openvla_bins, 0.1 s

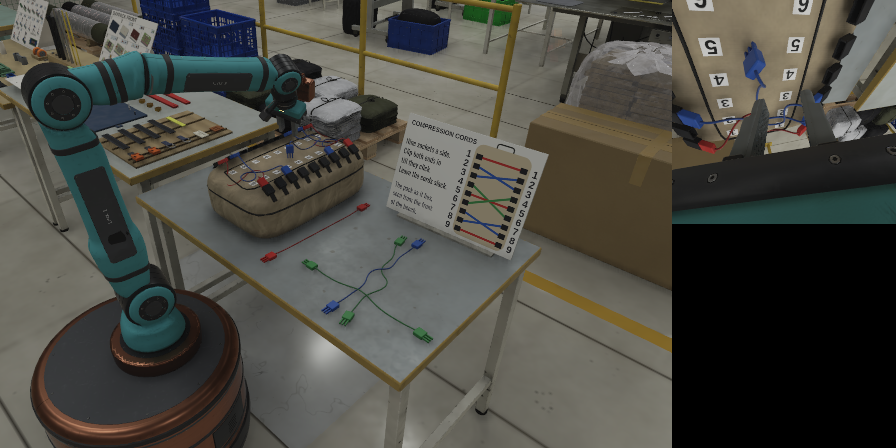R -145 -288 1577, -1 50 87, -90 -38 21, 34. Camera 884, 0 -83 -56

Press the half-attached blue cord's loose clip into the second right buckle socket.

129 132 123 141 113 107 79
